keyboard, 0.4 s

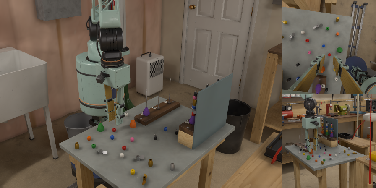R -107 613 1055, 1 100 1, -73 0 69, 38. Camera 682, 0 43 90, 100 -1 0

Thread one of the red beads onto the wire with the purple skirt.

> a6 f3 s3
